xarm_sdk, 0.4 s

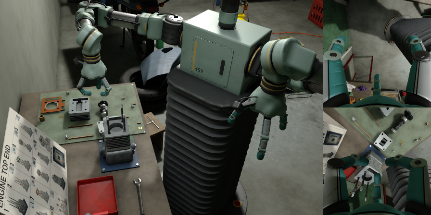R 373 -336 227, -1 1 -100, -91 42 1, 41, tips 0 -29 132, 24 14 132, -25 15 132. L 338 300 387, 0 0 -100, 0 -100 0, 142, tips 0 82 147, 71 -41 147, -71 -41 147. Base. Camera 993 471 971, -61 -47 -63, -63 77 3
right.set_servo_cartesian([373.5, -335.5, 227.1, 179.4, 0.4, -114.7])
right.set_gripper_position(248)
right.move_thumb(0.0, -29.3, 132.4)
right.move_index(24.0, 14.3, 132.3)
right.move_middle(-24.8, 15.0, 132.2)
left.set_servo_cartesian([338.0, 300.3, 386.9, 179.9, 0.0, 0.1])
left.set_gripper_position(850)
left.move_thumb(0.0, 82.0, 146.6)
left.move_index(71.1, -41.0, 146.5)
left.move_middle(-71.1, -41.0, 146.5)
base.move(0.0, 0.0, 0.0)

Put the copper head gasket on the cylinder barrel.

right.set_servo_cartesian([402.1, -457.8, 190.0, 179.8, 0.0, -121.4])
right.set_gripper_position(252)
right.move_thumb(0.0, -29.2, 132.4)
right.move_index(25.0, 14.3, 132.3)
right.move_middle(-25.2, 15.1, 132.2)
left.set_servo_cartesian([338.6, 300.6, 386.6, 179.9, 0.1, 0.1])
